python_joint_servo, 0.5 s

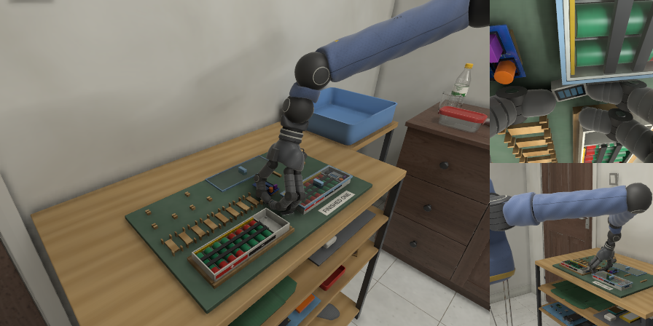R joints 103 50 -120 111 -50 16 -20, 689 -196 21, -8 40 -91, -99 11 13, 23, tips 0 -25 159, 15 23 161, -15 18 160. Torso joints 638. Base. Camera 288 308 520, 61 -61 -50, -70 -71 1
arm.servo_j([1.795, 0.867, -2.092, 1.938, -0.873, 0.280, -0.349])
arm.gripper.move(0.023)
arm.move_thumb(0.000, -0.025, 0.159)
arm.move_index(0.015, 0.023, 0.161)
arm.move_middle(-0.015, 0.018, 0.160)
torso.move(0.638)
base.move(0.000, 0.000, 0.000)

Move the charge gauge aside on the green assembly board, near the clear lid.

arm.servo_j([1.794, 0.867, -2.092, 1.938, -0.871, 0.279, -0.350])
arm.gripper.move(0.020)
arm.move_thumb(0.000, -0.027, 0.159)
arm.move_index(0.015, 0.022, 0.160)
arm.move_middle(-0.015, 0.008, 0.160)
